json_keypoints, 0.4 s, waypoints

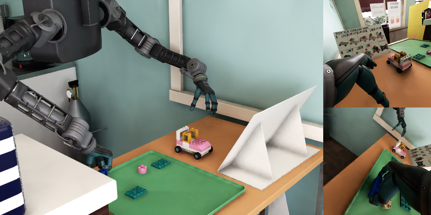R 320 -356 36, -1 -7 -100, 32 94 -7, 38, tips 15 10 124, 17 82 126, 7 44 68, -10 41 60. L 509 202 108, -8 -44 -90, -86 48 -16, 96, tips 15 12 123, 21 -106 124, 4 -106 126, -12 -106 122. Base. Camera 1084 -1497 776, -39 86 -34, 92 40 -3
{"right": {"points": [321.7, -347.7, 155.8, 310.8, -382.9, 38.0, 329.3, -328.6, 34.2], "thumb": [14.7, 10.5, 124.4], "index": [16.9, 82.5, 125.5], "middle": [6.7, 43.5, 68.3], "ring": [-9.9, 40.6, 60.0]}, "left": {"points": [518.0, 254.0, 215.3, 458.4, 229.6, 98.6, 558.6, 174.0, 116.8], "thumb": [15.1, 12.1, 123.0], "index": [21.1, -105.7, 124.2], "middle": [3.6, -105.7, 125.5], "ring": [-12.1, -106.3, 122.1]}, "base": [0.0, 0.0, 0.000]}

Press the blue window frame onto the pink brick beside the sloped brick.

{"right": {"points": [340.9, -321.4, 209.2, 332.4, -349.5, 90.9, 346.2, -309.3, 88.0], "thumb": [18.0, 46.5, 116.3], "index": [19.3, 46.5, 116.3], "middle": [6.7, 43.5, 64.8], "ring": [-9.9, 41.6, 56.6]}, "left": {"points": [518.0, 253.8, 215.3, 458.4, 229.4, 98.6, 558.6, 173.8, 116.8], "thumb": [15.1, 12.0, 123.1], "middle": [3.7, -105.9, 125.5], "ring": [-12.5, -106.9, 121.5]}, "base": [-0.1, 0.0, 0.000]}
